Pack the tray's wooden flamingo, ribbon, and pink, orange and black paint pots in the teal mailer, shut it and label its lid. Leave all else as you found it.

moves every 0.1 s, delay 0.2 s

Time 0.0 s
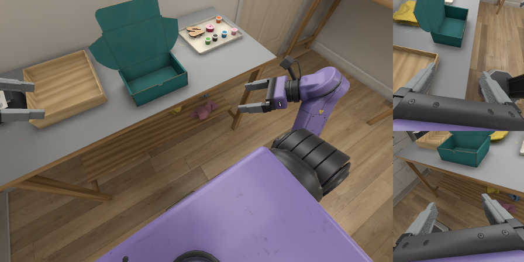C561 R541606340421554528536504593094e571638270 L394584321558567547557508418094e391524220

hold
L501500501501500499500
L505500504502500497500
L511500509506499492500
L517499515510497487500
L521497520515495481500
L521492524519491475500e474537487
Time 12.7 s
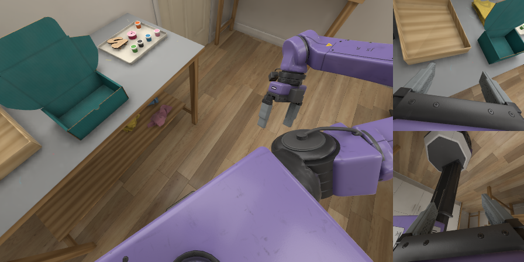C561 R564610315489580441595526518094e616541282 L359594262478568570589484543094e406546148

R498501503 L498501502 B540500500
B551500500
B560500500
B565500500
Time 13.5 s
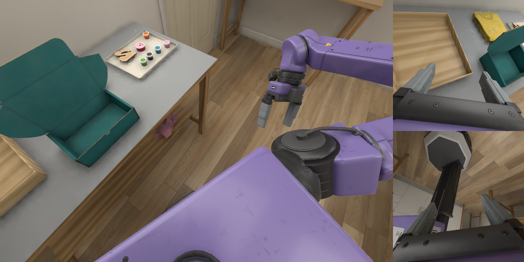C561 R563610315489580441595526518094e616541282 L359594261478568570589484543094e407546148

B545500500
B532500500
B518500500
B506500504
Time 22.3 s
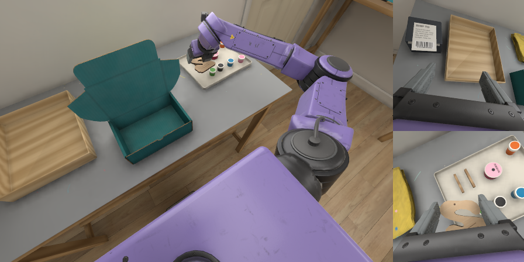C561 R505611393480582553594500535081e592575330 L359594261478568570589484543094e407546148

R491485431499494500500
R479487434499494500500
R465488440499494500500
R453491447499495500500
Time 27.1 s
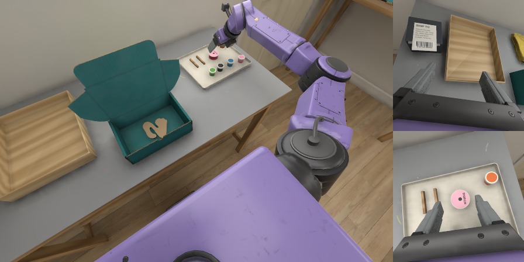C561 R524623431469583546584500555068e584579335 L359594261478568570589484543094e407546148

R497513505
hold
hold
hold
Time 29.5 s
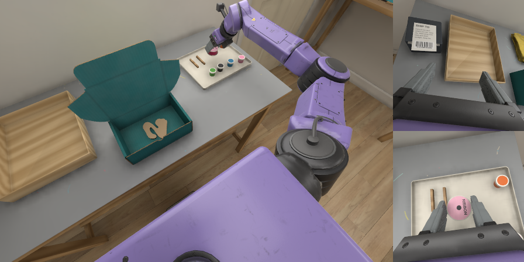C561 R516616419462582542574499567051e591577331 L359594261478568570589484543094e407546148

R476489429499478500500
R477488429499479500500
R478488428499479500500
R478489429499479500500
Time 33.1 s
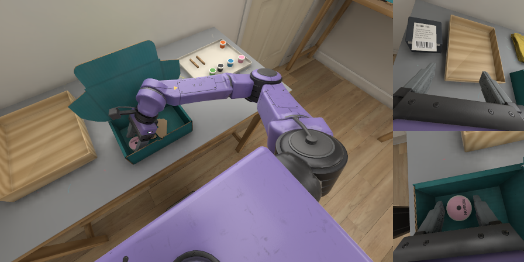C561 R445631309453583469446500584062e553592341 L359594261478568570589484543094e407546148

R503468504500505500500
R508467510500512500500
R515474518500518499500
R521481524500522499500
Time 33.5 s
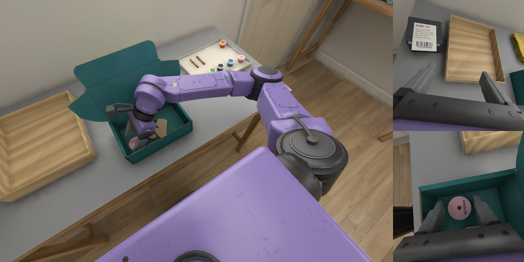C561 R445624309452583471448500585062e554589342 L359594261478568570589484543094e407546148

R526486530500524499500
R529489532500524499500e537494495
R531491535500525499500
R533492536500524499500
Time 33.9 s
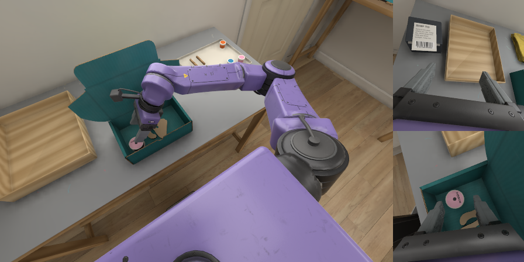C561 R453617319446583485474500596062e564585341 L359594261478568570589484543094e407546148

R535492538500524500500
R536492538500524500500
R537492539500524499494
R538493539500524499500
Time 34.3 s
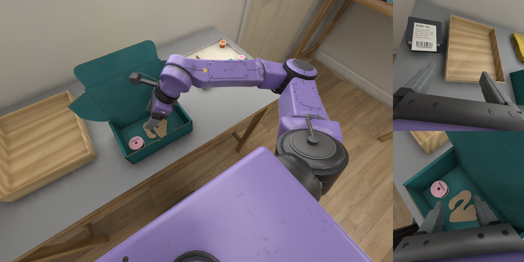C561 R464614331444583500501501600062e577582338 L359594261478568570589484543094e407546148

R539493541501524499493
R540493540501524499500
R541493541501524499500
R542494541500524499500
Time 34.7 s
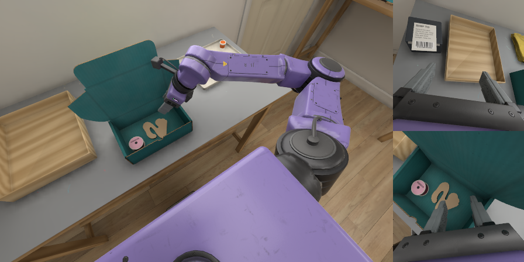C561 R475612342447584513525500597049e589577332 L359594261478568570589484543094e407546148

R542494542500524499500
R543495543500524499500
R544495543500525499500
R545496544501525500500
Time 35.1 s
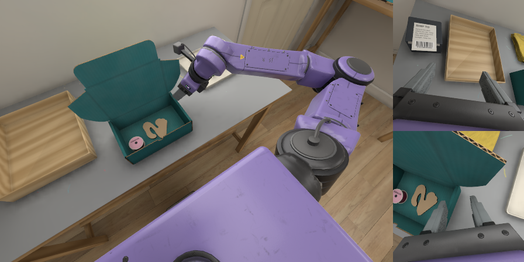C561 R489610355453584527550500587049e598572326 L359594261478568570589484543094e407546148

R545496543501525500500
R545497543501524500500
R544497543500524499500
R544498543500524499500
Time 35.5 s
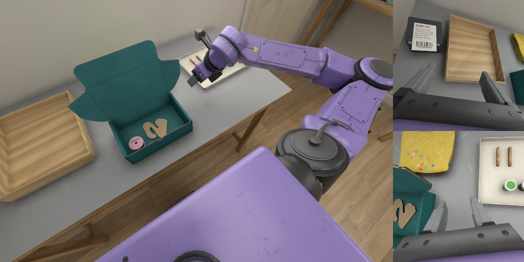C561 R503609370462584540572500569049e604569320 L359594261478568570589484543094e407546148

R544498542500524500500
R544499541501524500500
R544499539501525500500
R543499538501525500500
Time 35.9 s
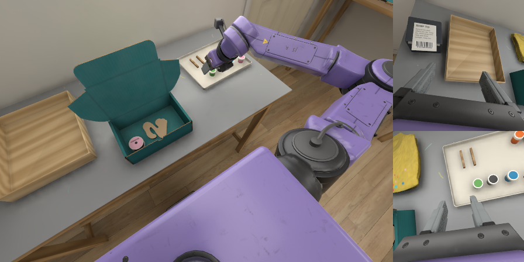C561 R518608384474584548588500548049e606568317 L359594261478568570589484543094e407546148

R542500537501525500500
R541501536501524500500
R540502535501524500500
R540502534501524500500
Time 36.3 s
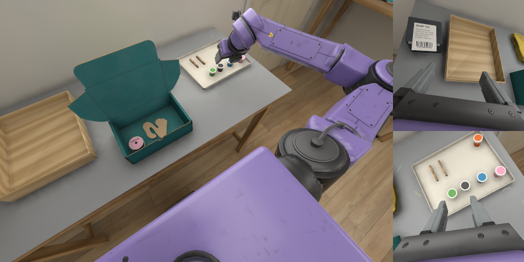C561 R532608396488584554598500521049e606568317 L359594261478568570589484543094e407546148

R538504533500524500500
R537506532500524500500
R534511531501524500500e488510513 Le500500500
R530516529501524500500
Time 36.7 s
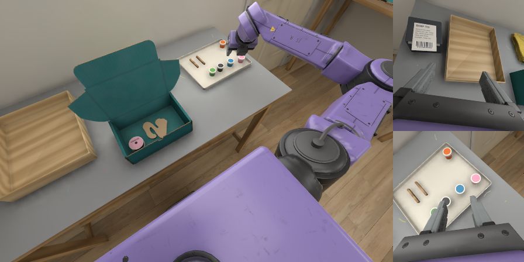C561 R545609407503583555600500494049e604569320 L359594261478568570589484543094e407546148

R523517523501520499500
R514512514501513500500
hold
hold
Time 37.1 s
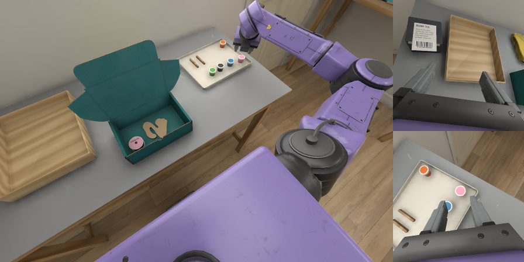C561 R555613416517583553595500469049e600572324 L359594261478568570589484543094e407545148

hold
hold
R500514509
R501528517
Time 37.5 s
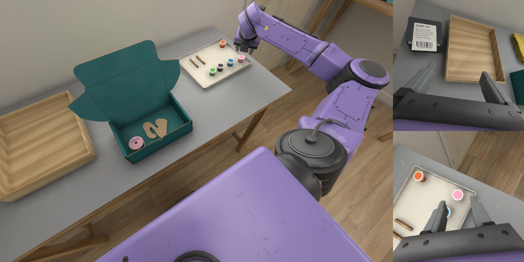C561 R555614417518583553594501466049e600572324 L359594261478568570589484543094e407545148

R503538522
R504538522
R504532517
R503524512500500500500
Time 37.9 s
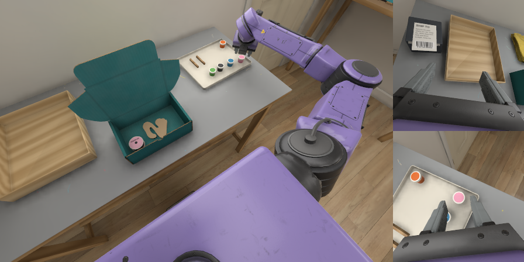C561 R556624423518583553594500466049e597575327 L359594261478568570589484543094e407545148

R502514507
hold
hold
hold
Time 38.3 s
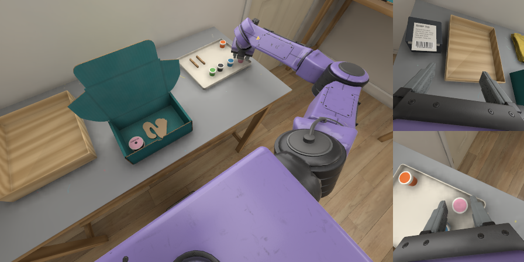C561 R557630426518583553594500467049e594577328 L359594261478568570589484543094e407546148

R501500500500500500482
hold
hold
R500500500
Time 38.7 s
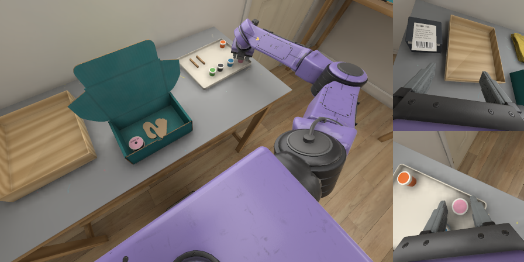C561 R557630426518583553594500467033e595577328 L359594261478568570589484543094e407546148

R500498500
R499489499
R499478498
R499469497
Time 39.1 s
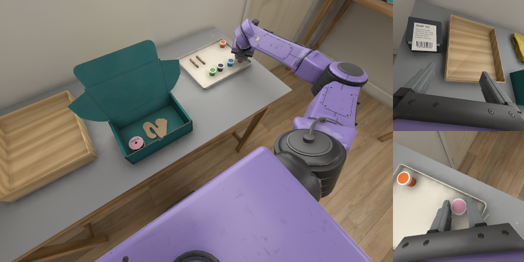C561 R557630426518583553594500466033e595577328 L359594261478568570589484543094e407545148

R499467496
R499476497
hold
hold
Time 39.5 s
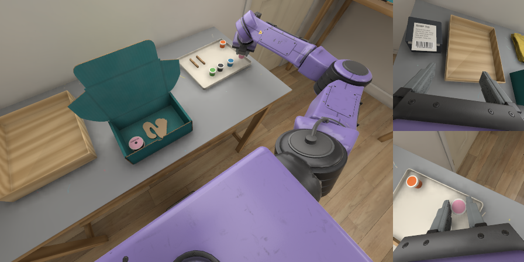C561 R557620425518583553594500467033e596575328 L359594261478568570589484543094e407545148

hold
hold
R486495485500496500500
R471491470500492500500
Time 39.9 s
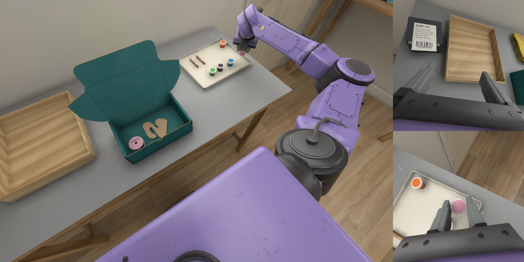C561 R557619425518583553594500466033e596574328 L359594261478568570589484543094e407545148

R458486455500488500500
R453484449500486500500
R451484446500486500500
R451485445500485500500
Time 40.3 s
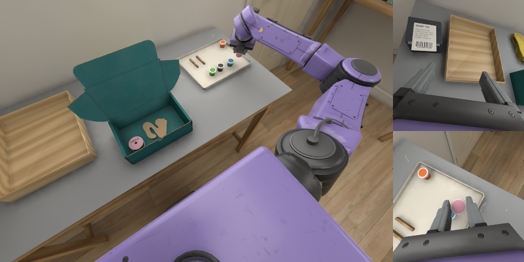C561 R548616416514583554597500475033e599572325 L359594261478568570589484543094e407545148

R451486445499485500500
R451486444499485500500
R451486444499485500500e495503503
R451487444500485500500
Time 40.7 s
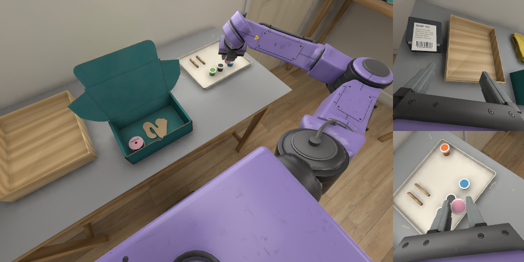C561 R532611398505583556600500491033e601571324 L359594261478568570589484543094e407545148

R450488444500485500500
R449488445500485500500
R447489446499485500500
R446490448499484500500e470509522
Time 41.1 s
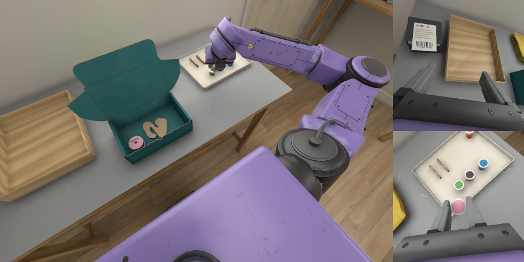C561 R516606380495583556600500508033e597572327 L359593261478568570589484543094e407545148

R443493450500484500500
R441498453500484500500
R439505457500484500500
R437511461500484500500
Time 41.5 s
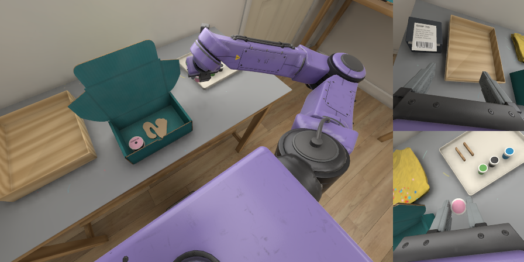C561 R498605363486583554597500525033e586576335 L359595261478568570589484543094e407545148

R437520465499485500500
R440528469499485500500e448522513
R450537476500486501500e460525506
R461543483500488501500e474527501
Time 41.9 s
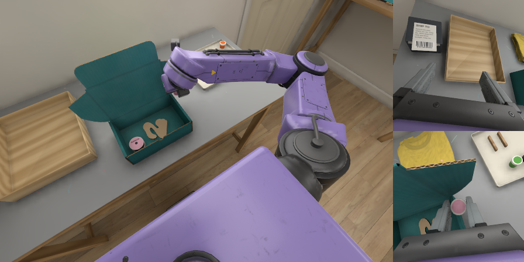C561 R475610350476583550590499544033e568580341 L359595261478568570589484543094e407545148

R476545490500491501500e488524497
R487544495e496523495
R495537498e502518495
R499528500e503515495
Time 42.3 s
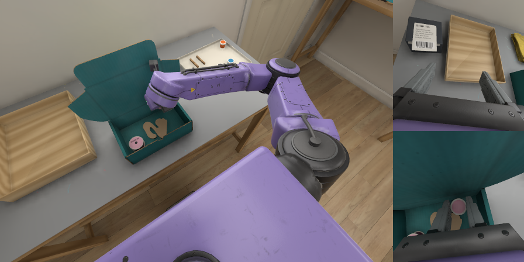C561 R465621345471583548585500553033e561587341 L359594261478568570589484543094e407545148

R500516500
hold
hold
hold
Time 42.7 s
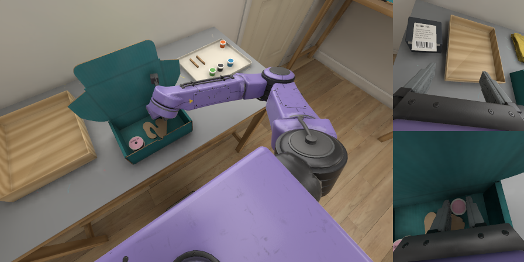C561 R464630345470583547584500554033e562591340 L359594261478568570589484543094e407545148

R500500500500500500511
hold
hold
hold
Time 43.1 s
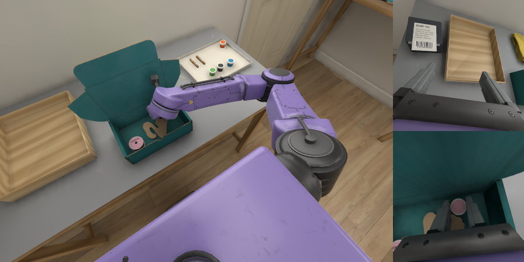C561 R464630345470583547584500554044e562591340 L359594261478568570589484543094e407545148

R500498500
R501486500
R502471501
R508459503500503499500
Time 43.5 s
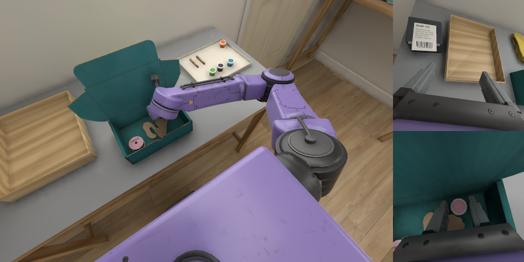C561 R464630345470583547584500554044e561591340 L359594261478568570589484543094e407545148

R517455506500507498500
R533458513499511497500
R547464519498514496500
R557473525497515495500
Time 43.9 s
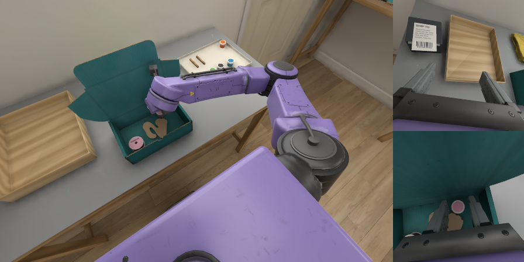C561 R467618346472583548586499551044e563583342 L359594261478568570589484543094e407546148

R561480528496516495500e544483489
R562488533495516496500e545488484
R561493536495516497505e545491481
R558497541495516498500
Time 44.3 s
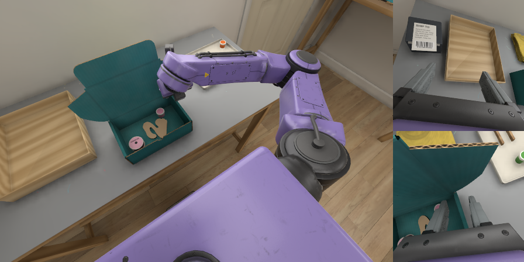C561 R485608354484586549593496536044e577576339 L359594261478568570589484543094e407546148

R555499545495516498500
R549500550496516499500
R545502554497516500500
R541503557497516500500
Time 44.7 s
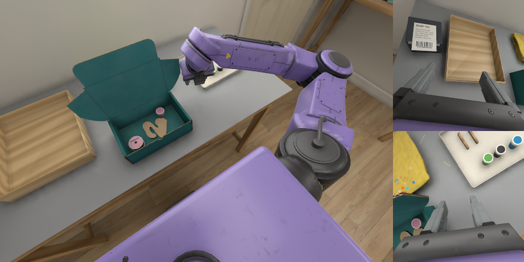C561 R503607367495589546598496519049e589573333 L359593261478568570589484543094e407546148

R539503558498516501500
R538504558497516501500
R537506556497517502500
R534512550496517503500
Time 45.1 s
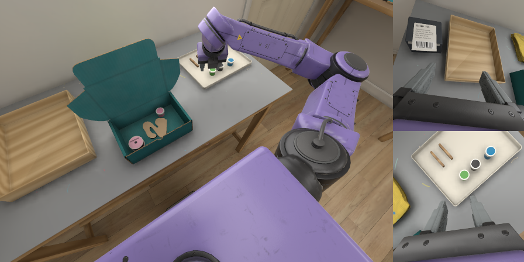C561 R517607385502590543600497501049e592572331 L359593261478568570589484543094e407545148

R528516543496516503500e494508503
R519514528498512502500
hold
hold
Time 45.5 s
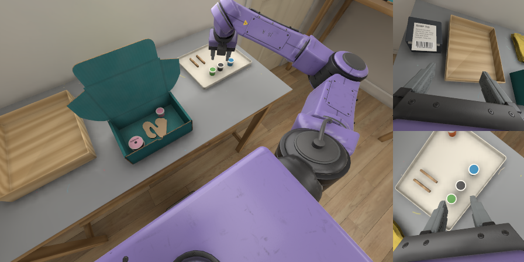C561 R529612402507593537598500481049e591574332 L359594261478568570589484543094e407545148

R500500501
R499500500500500500500
hold
hold
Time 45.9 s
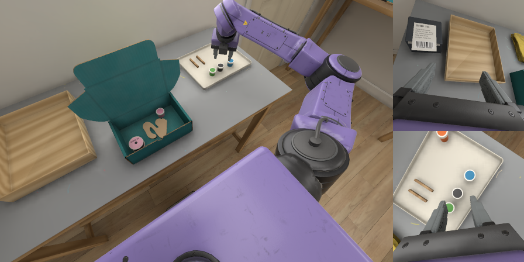C561 R530613404508593537598500479049e590575332 L359594261478568570589484543094e407546148

R499515506
R499530512
R499542516
R500542517
